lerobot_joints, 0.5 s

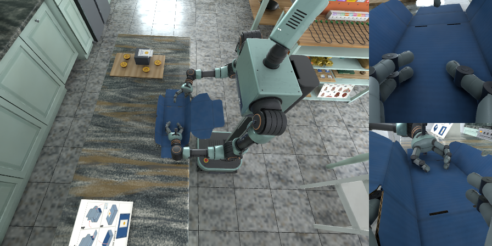R joints -11 18 93 101 -74 -11, 405 -117 934, 24 96 -15, 97 -23 10, 95, tips 0 -57 145, 12 55 147, -12 55 146. L joints 4 4 82 75 -81 -11, 461 43 898, 14 -94 -32, -98 -9 -16, 42, tips 0 29 146, 12 -29 146, -12 -31 147. Torso joints 793. Base. Camera 411 539 1910, -2 -45 -89, -100 -2 3
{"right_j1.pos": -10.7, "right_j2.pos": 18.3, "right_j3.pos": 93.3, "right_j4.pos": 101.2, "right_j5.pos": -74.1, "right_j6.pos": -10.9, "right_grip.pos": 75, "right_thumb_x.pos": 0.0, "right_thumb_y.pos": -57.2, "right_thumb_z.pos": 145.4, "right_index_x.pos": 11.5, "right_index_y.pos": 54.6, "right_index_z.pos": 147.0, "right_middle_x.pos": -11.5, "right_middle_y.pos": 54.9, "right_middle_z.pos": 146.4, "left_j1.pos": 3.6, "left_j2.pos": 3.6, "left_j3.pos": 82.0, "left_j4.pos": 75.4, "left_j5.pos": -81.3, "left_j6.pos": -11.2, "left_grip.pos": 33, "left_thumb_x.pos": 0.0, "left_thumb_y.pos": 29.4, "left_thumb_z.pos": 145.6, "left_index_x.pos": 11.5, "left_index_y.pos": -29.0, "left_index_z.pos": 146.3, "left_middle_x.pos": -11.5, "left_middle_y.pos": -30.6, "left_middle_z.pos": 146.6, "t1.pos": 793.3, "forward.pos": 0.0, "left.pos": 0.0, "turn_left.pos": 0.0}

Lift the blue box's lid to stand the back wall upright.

{"right_j1.pos": -2.4, "right_j2.pos": 16.8, "right_j3.pos": 85.7, "right_j4.pos": 96.3, "right_j5.pos": -80.2, "right_j6.pos": 9.4, "right_grip.pos": 59, "right_thumb_x.pos": 0.0, "right_thumb_y.pos": -43.7, "right_thumb_z.pos": 146.1, "right_index_x.pos": 11.5, "right_index_y.pos": 54.9, "right_index_z.pos": 147.0, "right_middle_x.pos": -11.5, "right_middle_y.pos": 55.2, "right_middle_z.pos": 146.5, "left_j1.pos": 3.8, "left_j2.pos": 3.4, "left_j3.pos": 80.3, "left_j4.pos": 73.7, "left_j5.pos": -81.4, "left_j6.pos": -11.7, "left_grip.pos": 35, "left_thumb_x.pos": 0.0, "left_thumb_y.pos": 34.8, "left_thumb_z.pos": 145.7, "left_index_x.pos": 11.5, "left_index_y.pos": -29.2, "left_index_z.pos": 146.1, "left_middle_x.pos": -11.5, "left_middle_y.pos": -25.6, "left_middle_z.pos": 146.7, "t1.pos": 792.1, "forward.pos": 0.1, "left.pos": -0.1, "turn_left.pos": 0.0}
